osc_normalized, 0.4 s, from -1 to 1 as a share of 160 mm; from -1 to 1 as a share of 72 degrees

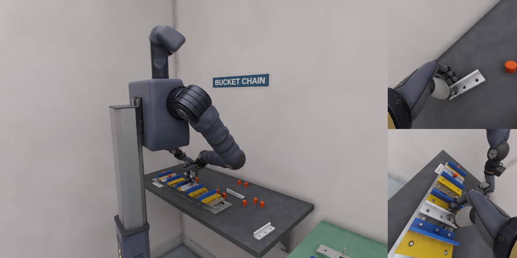R 309 222 57, -1 6 -100, -11 99 6, 0, tips 15 38 124, 25 53 125, 8 54 125, -10 43 56, -22 42 51. L 434 467 24, 5 0 -100, -99 -9 -5, 12, tips 15 -33 124, 24 -60 125, 6 -60 125, -10 -40 66, -21 -40 59. Base. Camera -322 -890 617, 50 85 -18, 86 -51 -2

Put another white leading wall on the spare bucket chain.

[-0.001, 0.001, -0.038, 0.000, 0.000, 0.003, 1.00, 0.000, 0.000, 0.000, 0.000, 0.000, 0.000, 0.000, 0.000, 0.000, 0.000, 0.000, 0.000, 0.000, 0.000, 0.000, 0.000, 0.000, 0.000, 0.000, 0.000, 0.000, 0.99, 0.001, -0.032, 0.000, -0.002, 0.035, 0.001, 0.000, 0.042, 0.001, 0.000, 0.000, 0.000, 0.000, 0.000, 0.000, 0.000, 0.000, 0.000]
